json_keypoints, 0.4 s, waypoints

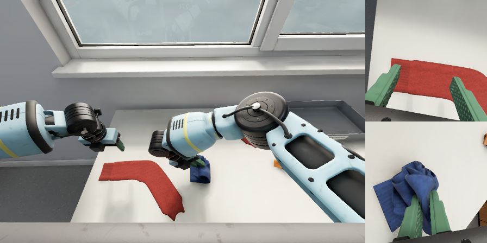R 422 -71 821, -1 -69 -72, 1 -72 69, 11. L 464 280 880, 17 0 -99, 0 -100 0, 70. Base. Head 0 48. Camera 156 0 1379, 67 0 -74, 0 -100 0
{"right": {"points": [423.5, 12.3, 907.3, 421.9, -59.4, 809.8, 422.3, -82.1, 831.5]}, "left": {"points": [443.5, 280.0, 997.9, 463.6, 235.0, 879.5, 463.8, 325.5, 879.7]}, "base": [0.0, 0.0, 0.000], "head": [0.000, 0.837]}

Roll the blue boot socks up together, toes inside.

{"right": {"points": [420.5, 37.7, 883.8, 419.9, -44.7, 795.7, 420.1, -61.7, 815.4]}, "left": {"points": [443.5, 280.0, 997.7, 463.6, 235.0, 879.3, 463.7, 325.4, 879.5]}, "base": [-0.1, -0.1, 0.000], "head": [0.000, 0.836]}
